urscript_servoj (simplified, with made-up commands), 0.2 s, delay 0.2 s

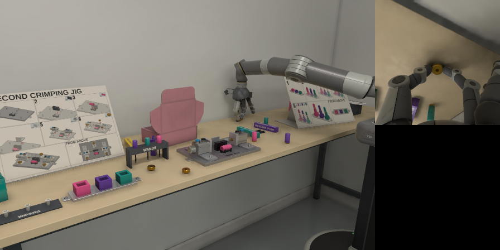R joints 56 73 -66 52 31 101 26, 195 -720 873, 1 0 -100, -94 -35 -1, 25, tips 0 -26 176, 30 125 157, 0 23 178, -30 125 156. Torso joints 690. Base. Camera 1395 465 1283, -55 -79 -27, -82 57 0
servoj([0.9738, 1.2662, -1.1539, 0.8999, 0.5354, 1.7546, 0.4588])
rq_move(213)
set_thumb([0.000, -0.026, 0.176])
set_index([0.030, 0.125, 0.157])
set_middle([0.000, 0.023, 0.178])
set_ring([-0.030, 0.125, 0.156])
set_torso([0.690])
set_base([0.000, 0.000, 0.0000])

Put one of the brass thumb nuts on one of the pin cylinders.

servoj([0.8630, 1.1852, -1.2071, 1.0786, 0.5743, 1.6981, 0.4452])
rq_move(242)
set_thumb([0.000, -0.017, 0.173])
set_index([0.030, 0.118, 0.163])
set_middle([0.000, 0.010, 0.173])
set_ring([-0.030, 0.118, 0.162])
set_base([0.000, 0.000, -0.0003])
